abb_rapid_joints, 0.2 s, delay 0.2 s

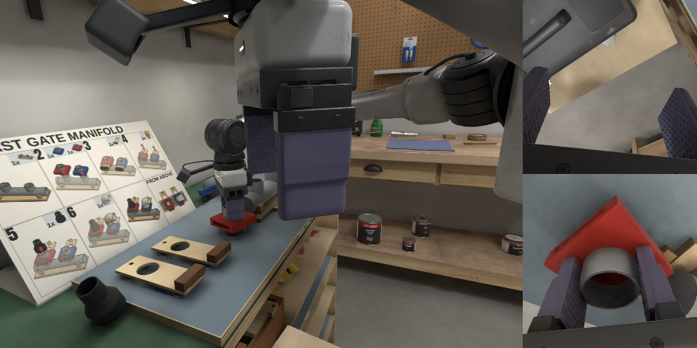R joints 62 74 -69 107 82 -87 25, 452 -436 948, 0 1 -100, 12 -99 -1, 43. L joints 85 11 -64 101 90 -115 89, 449 -13 1147, 0 0 -100, 0 -100 0, 94. Torso joints 340. Base. Camera 507 187 1205, -19 -94 -27, -98 21 -4
T_ROB_R: MoveAbsJ [62.4,73.7,-69.4,107.4,81.5,-86.6,25.4], vmax, fine, tool0;
T_ROB_R: g_MoveTo 43.3;
T_ROB_L: MoveAbsJ [85.3,11.3,-64.1,101.4,90.3,-115.4,89.1], vmax, fine, tool0;
T_ROB_L: g_MoveTo 94.0;
Set_torso [339.5];
Set_base [0.0,0.0,0.0];

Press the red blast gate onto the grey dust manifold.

T_ROB_R: MoveAbsJ [66.4,75.5,-65.7,108.9,85.4,-93.1,34.8], vmax, fine, tool0;
T_ROB_R: g_MoveTo 33.5;
Set_base [0.1,0.1,0.0];
